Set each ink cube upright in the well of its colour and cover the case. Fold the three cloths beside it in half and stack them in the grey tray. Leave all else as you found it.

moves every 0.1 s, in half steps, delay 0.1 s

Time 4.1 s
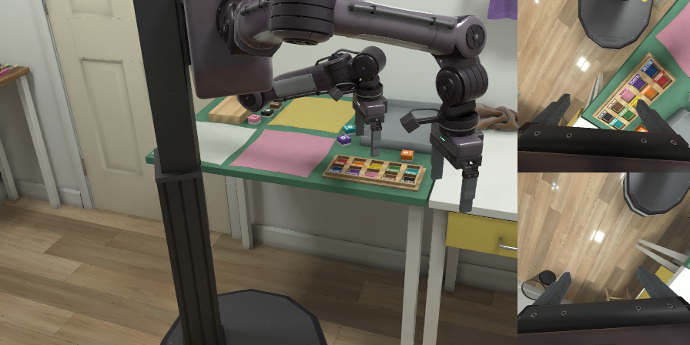C530 R579655485500600500486500599110e510560468 L561682591500600500486500599110e493658640

B506499476
B504500484
B502500492
hold
hold
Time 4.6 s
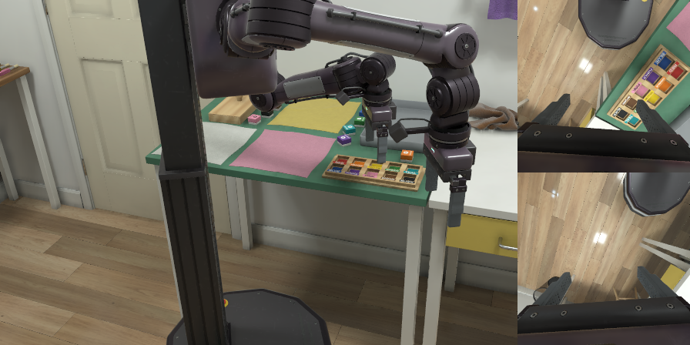C530 R574655478500600500492500600110e506560466 L563681585500600500492500600110e497659639

hold
hold
L500502504500496500460
L503504508500492500460
L502506511500490500460
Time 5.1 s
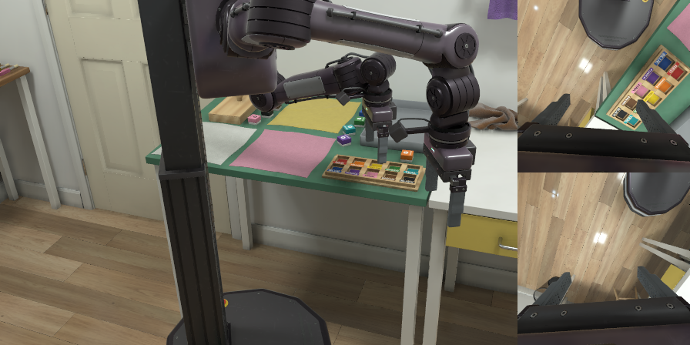C530 R575655478500600500492500600110e506560466 L563682585500600500489500599110e497659639

L503508512500488500500
L507512515500484500460
L509514518499480498463
L511516521499476498500
L510520524500472500500
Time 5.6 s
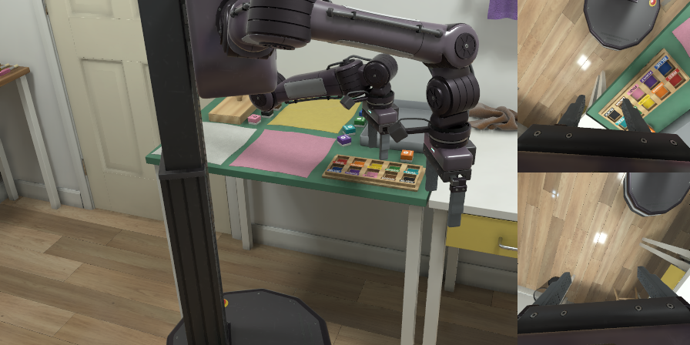C530 R575655478500600500492500600110e506560466 L566686589500600500473500596052e497659641

L514522526500468500500
L515524528500466500500
L515524528500466500500
L516524530500466500500
L516524533499466498500
